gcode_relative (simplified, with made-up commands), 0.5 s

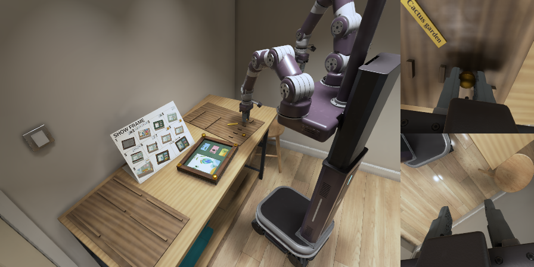R 315 -269 317, 1 0 -100, 98 -18 1, 50. L 467 7 41, 1 0 -100, 15 -99 0, 24. Base. Camera -336 969 870, 65 -46 -60, -63 -77 -9

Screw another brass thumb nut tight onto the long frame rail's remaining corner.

T1 G91 G1 X-0.2 Y-0.1 Z0.0
T2 G91 G1 X-6.4 Y71.5 Z45.8 A-0.2 B0.3 C25.2 S15.2
